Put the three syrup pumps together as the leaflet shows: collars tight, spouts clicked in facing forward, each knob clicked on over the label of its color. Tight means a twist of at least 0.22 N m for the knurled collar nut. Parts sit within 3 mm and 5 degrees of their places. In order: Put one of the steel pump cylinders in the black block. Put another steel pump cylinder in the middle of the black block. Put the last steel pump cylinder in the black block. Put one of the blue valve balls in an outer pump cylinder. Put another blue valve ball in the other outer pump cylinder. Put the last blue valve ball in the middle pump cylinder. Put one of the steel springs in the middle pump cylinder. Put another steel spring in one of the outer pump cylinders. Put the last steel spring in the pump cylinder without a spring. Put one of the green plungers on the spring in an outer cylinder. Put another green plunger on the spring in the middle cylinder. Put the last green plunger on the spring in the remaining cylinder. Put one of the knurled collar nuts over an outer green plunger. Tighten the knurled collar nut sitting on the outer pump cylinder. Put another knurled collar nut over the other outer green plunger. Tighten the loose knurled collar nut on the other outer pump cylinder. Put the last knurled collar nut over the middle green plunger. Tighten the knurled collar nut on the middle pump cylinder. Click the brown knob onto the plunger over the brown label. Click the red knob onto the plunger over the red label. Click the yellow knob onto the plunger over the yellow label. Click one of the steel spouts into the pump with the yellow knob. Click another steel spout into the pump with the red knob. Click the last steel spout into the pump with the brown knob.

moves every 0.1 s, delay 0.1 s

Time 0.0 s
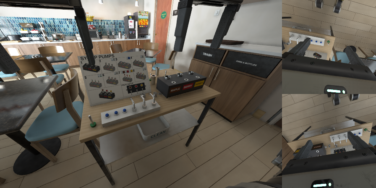C534 R535510317500600500407500463110e593478279 L462514295500600500407500464110e414475243 E479534

hold
R500498500 L500497500
R500491500e500491500 L500491500e500491500
R500483500e500482500 L500483500e500482500
R500476500e500477500 L500477500e500478500
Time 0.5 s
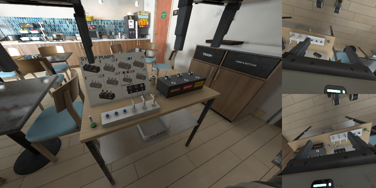C535 R535510317500600500407500463110e593479279 L462514295500600500407500464110e414476242 E479534

R500473500e498477500 L500474500e501478500
R500475500e498478500 L500475500e501478500
R500479500e500479500 L500478500e500479500
R500480500e500479500 L500479500e500479500
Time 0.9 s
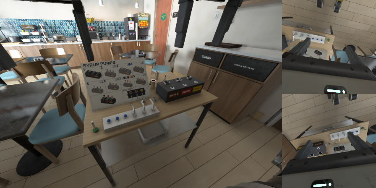C534 R535508317500600500407500463110e592479279 L462512295500600500407500464110e415476243 E479534

R500481500e500479500 L500481500e500479500
R500485500e502481500 L500485500e498480500
R500493500e502488501 Le498487500
L500499500
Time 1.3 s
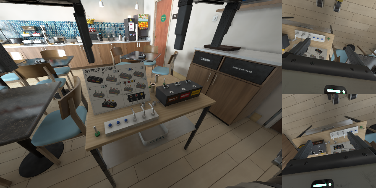C534 R535510317500600500407500463110e592479279 L462514295500600500407500464110e414476243 E479534

R500500500
hold
hold
hold
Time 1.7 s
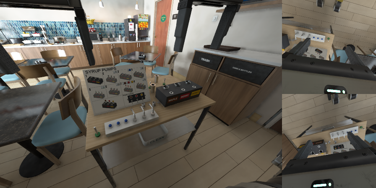C534 R535510317500600500407500464110e593478279 L462514295500600500407500464110e414475242 E479534

B506500491
B518500475
B532499458
R500501503 L500501504 B542498445
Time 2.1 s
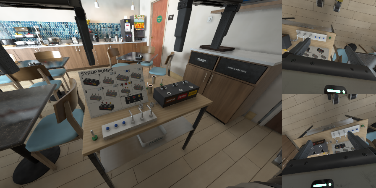C534 R535510317500600500407500463110e592478280 L462514295500600501407500464110e414475240 E479534

R501501502 B548497438
B548497437
B542498443
B533499455
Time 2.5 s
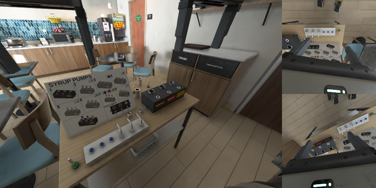C535 R536510316500600500407500463110e593478278 L462514295500600500407500464110e415475238 E479534

B520499472
B507499489
R499499498 L500499497 B500500494
B498500489
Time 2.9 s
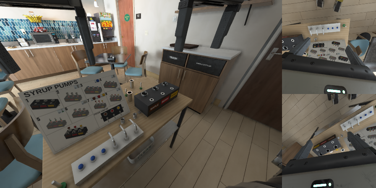C535 R536510316500600500407500463110e593478279 L462514295500600500407500464110e414475242 E479534

B499500478
L501501502 B500500469
R502500500 B501500461
B501500453
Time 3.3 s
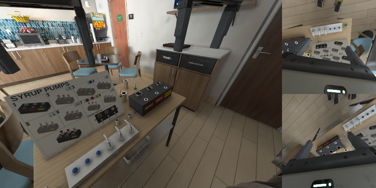C534 R535510316500600500407500463110e592478280 L462514295500600500407500464110e414475241 E479534

R501500500 B500500446
B500500440
B500500435
B500500429
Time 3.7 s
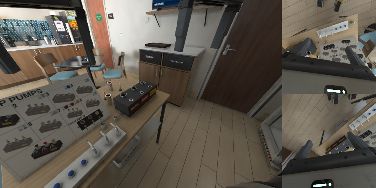C534 R536510316500600500407500463110e591478281 L462514295500600500407500464110e414475240 E479534

B500500425
L501499500 B500500421
B500500419
B500500417
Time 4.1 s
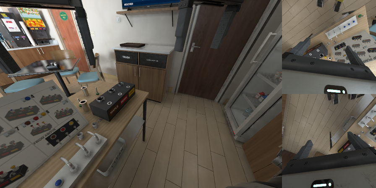C534 R536510316500600500407500463110e593478279 L462514295500600500407500464110e414475243 E479534

B500500417
B500500417
B500500418
B500500420
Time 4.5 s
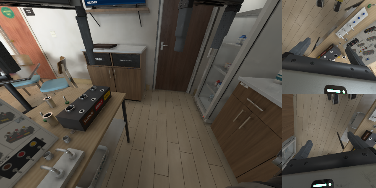C534 R536510316500600500407500463110e591478282 L462514295500600500407500464110e414475240 E479534

B500500423
B500500426
B500500431
B500500437
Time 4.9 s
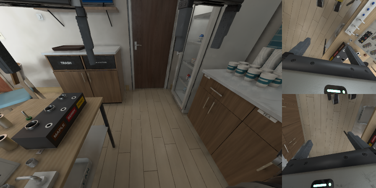C534 R536510316500600500407500463110e591478281 L462514295500600500407500464110e414475240 E479534

B500500443
B500500449
B500500456
B500500464
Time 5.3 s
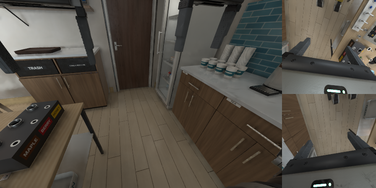C534 R536510316500600500407500463110e592478280 L462514295500600500407500464110e414475241 E479534

L499500500 B500500472
R499500500 B500500481
B500500489
L499500499
